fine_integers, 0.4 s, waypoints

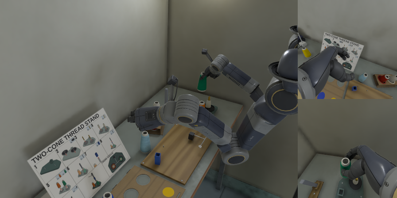R 525 -354 200, 59 -7 -81, -12 -99 0, 32, tips 15 21 124, 24 68 125, 7 69 126, -10 42 56, -22 42 51. L 501 300 321, 43 -56 -71, -80 -60 0, 57, tips 15 -10 124, 24 -83 126, 6 -83 125, -10 -40 66, -22 -39 59. Base. Camera 78 919 865, 47 -71 -53, -84 -54 -2
52496,-35372,20007,29465,-1823,9637,3244,1541,2130,12432,2372,6803,12517,660,6945,12556,-1009,4236,5599,-2206,4224,5066,50064,30017,32087,23503,-11730,9762,5735,1503,-1047,12442,2389,-8269,12553,602,-8294,12522,-982,-4021,6582,-2151,-3905,5927,0,0,0

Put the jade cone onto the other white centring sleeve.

47043,-34006,19230,29048,-3669,9309,1780,1647,3872,12033,2272,6042,12340,601,6089,12305,-1020,4253,5591,-2169,4226,5051,50033,30029,32100,23504,-11730,9765,5761,1509,-1055,12444,2384,-8293,12550,598,-8301,12519,-985,-4030,6575,-2132,-3906,5929,-17,9,-1
